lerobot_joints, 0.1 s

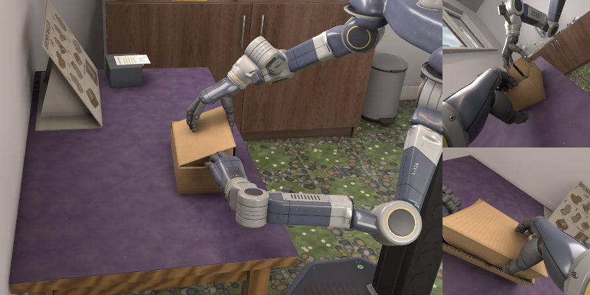R joints 39 56 -70 108 29 -90 56, 517 -121 109, 6 10 -99, 99 -9 5, 85, tips 15 -4 124, 21 94 126, 4 98 124, -12 95 121, -28 93 108. L joints 40 48 -62 63 118 -75 -87, 521 67 61, 5 -65 -76, -3 76 -65, 67, tips 15 -5 124, 21 -86 125, 3 -89 125, -12 -88 122, -27 -90 109. Torso joints 497. Base. Camera 859 1230 876, -23 -83 -51, -97 23 7
{"right_j1.pos": 38.7, "right_j2.pos": 56.2, "right_j3.pos": -70.2, "right_j4.pos": 108.3, "right_j5.pos": 29.0, "right_j6.pos": -89.6, "right_j7.pos": 56.0, "right_grip.pos": 88, "right_thumb_x.pos": 14.8, "right_thumb_y.pos": -3.9, "right_thumb_z.pos": 124.4, "right_index_x.pos": 21.1, "right_index_y.pos": 93.5, "right_index_z.pos": 125.9, "right_middle_x.pos": 4.3, "right_middle_y.pos": 98.0, "right_middle_z.pos": 124.3, "right_ring_x.pos": -12.2, "right_ring_y.pos": 94.6, "right_ring_z.pos": 121.3, "right_little_x.pos": -27.9, "right_little_y.pos": 93.3, "right_little_z.pos": 107.8, "left_j1.pos": 40.3, "left_j2.pos": 47.5, "left_j3.pos": -62.1, "left_j4.pos": 63.4, "left_j5.pos": 117.7, "left_j6.pos": -75.1, "left_j7.pos": -87.1, "left_grip.pos": 70, "left_thumb_x.pos": 15.1, "left_thumb_y.pos": -5.4, "left_thumb_z.pos": 124.2, "left_index_x.pos": 20.9, "left_index_y.pos": -86.5, "left_index_z.pos": 125.5, "left_middle_x.pos": 3.4, "left_middle_y.pos": -89.0, "left_middle_z.pos": 125.2, "left_ring_x.pos": -12.3, "left_ring_y.pos": -87.7, "left_ring_z.pos": 121.8, "left_little_x.pos": -27.4, "left_little_y.pos": -90.3, "left_little_z.pos": 108.8, "t1.pos": 496.6, "forward.pos": 0.0, "left.pos": 0.0, "turn_left.pos": 0.0}

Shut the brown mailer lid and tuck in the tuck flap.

{"right_j1.pos": 36.1, "right_j2.pos": 57.9, "right_j3.pos": -67.3, "right_j4.pos": 102.9, "right_j5.pos": 35.7, "right_j6.pos": -92.6, "right_j7.pos": 54.2, "right_grip.pos": 74, "right_thumb_x.pos": 14.9, "right_thumb_y.pos": 2.6, "right_thumb_z.pos": 125.5, "right_index_x.pos": 21.1, "right_index_y.pos": 92.4, "right_index_z.pos": 126.5, "right_middle_x.pos": 3.7, "right_middle_y.pos": 95.0, "right_middle_z.pos": 125.9, "right_ring_x.pos": -12.2, "right_ring_y.pos": 93.8, "right_ring_z.pos": 121.3, "right_little_x.pos": -28.0, "right_little_y.pos": 93.2, "right_little_z.pos": 108.1, "left_j1.pos": 39.8, "left_j2.pos": 47.9, "left_j3.pos": -63.1, "left_j4.pos": 62.6, "left_j5.pos": 116.0, "left_j6.pos": -74.6, "left_j7.pos": -86.4, "left_grip.pos": 54, "left_thumb_x.pos": 15.2, "left_thumb_y.pos": -6.1, "left_thumb_z.pos": 124.2, "left_index_x.pos": 21.9, "left_index_y.pos": -87.5, "left_index_z.pos": 125.5, "left_middle_x.pos": 4.2, "left_middle_y.pos": -60.6, "left_middle_z.pos": 119.2, "left_ring_x.pos": -12.3, "left_ring_y.pos": -87.5, "left_ring_z.pos": 121.8, "left_little_x.pos": -27.5, "left_little_y.pos": -90.2, "left_little_z.pos": 108.9, "t1.pos": 495.3, "forward.pos": 0.0, "left.pos": 0.0, "turn_left.pos": 0.0}
